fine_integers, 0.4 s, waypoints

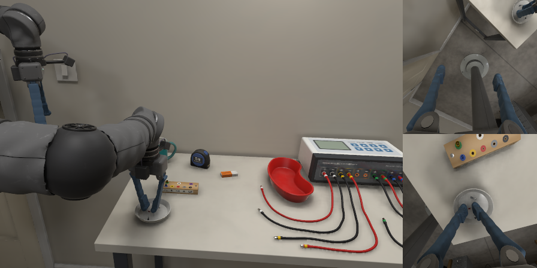R 571 -264 844, 0 0 -100, 50 -87 0, 12. L 416 11 1074, 0 0 -100, -35 -94 0, 124. Camera 202 -815 1347, 67 64 -39, 70 -72 2
57071,-26415,84423,-30339,-8071,70,1199,41585,1067,107431,30898,-5609,-4,12400

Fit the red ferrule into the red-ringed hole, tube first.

56762,-25830,83992,-30147,-8055,120,1199,41569,1061,107434,30898,-5612,-10,12400
